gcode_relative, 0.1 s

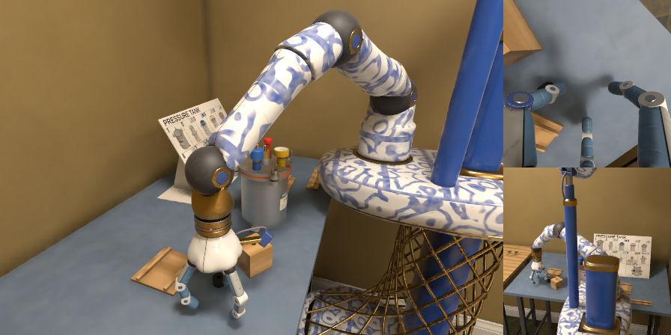R 345 506 32, -1 1 -100, -3 100 1, 72, tips 0 -44 146, 38 22 146, -38 22 146. Base. Camera 158 861 453, 30 -87 -38, -94 -33 0

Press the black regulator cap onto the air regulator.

G91 G1 X2.0 Y-4.9 Z4.7 A0.5 B0.4 C4.0 S49.0
M100 (thumb) 0.0 3.8 -3.7
M100 (index) -3.4 -1.8 -2.9
M100 (middle) 2.8 -1.9 -2.8
